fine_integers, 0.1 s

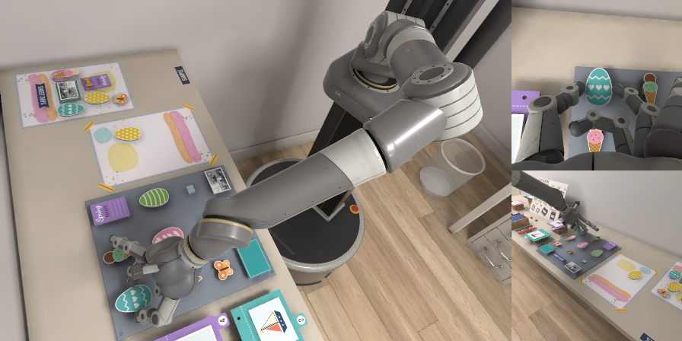R 840 22 873, 55 -21 -81, -34 -94 2, 47, tips 0 -33 177, 30 127 155, 0 38 178, -30 -25 119. Camera 916 242 1631, -52 -31 -80, -69 70 18
83978,2242,87324,28328,-4918,9151,4704,0,-3268,17705,3034,12653,15523,0,3766,17824,-3034,-2520,11879

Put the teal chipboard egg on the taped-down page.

82659,645,89107,28323,-4916,9157,3163,0,-2917,17606,3034,12639,15477,0,3336,17750,-3034,-2514,11870
